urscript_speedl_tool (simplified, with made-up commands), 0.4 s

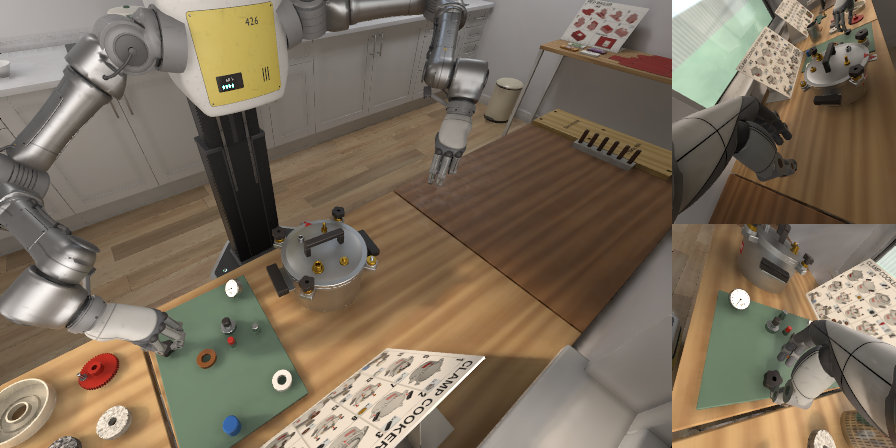R -359 646 288, 1 100 1, 100 -1 3, 42, tips 14 21 134, 26 80 135, 7 80 136, -11 43 71. L 267 471 655, 0 100 0, 30 0 96, 32, tips 15 -27 135, 26 -74 136, 7 -75 136, -11 -43 71. Base. Camera 703, 1 71 71, 100 -2 0

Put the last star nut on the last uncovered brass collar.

right: speedl(in_tool([0.000, -0.001, 0.056, 0.00, 0.00, 0.00]), a=5)
right: rq_move(185)
right: set_thumb([0.004, 0.022, 0.000])
right: set_index([0.000, -0.018, 0.000])
right: set_middle([0.000, -0.024, -0.001])
right: set_ring([0.000, 0.000, 0.000])
left: speedl(in_tool([0.000, 0.000, 0.000, 0.00, 0.00, 0.00]), a=5)
left: rq_move(177)
left: set_thumb([0.000, 0.000, 0.000])
left: set_index([0.000, 0.000, 0.000])
left: set_middle([0.000, 0.000, 0.000])
left: set_ring([0.000, 0.000, 0.000])
set_base([0.000, 0.000, 0.000])
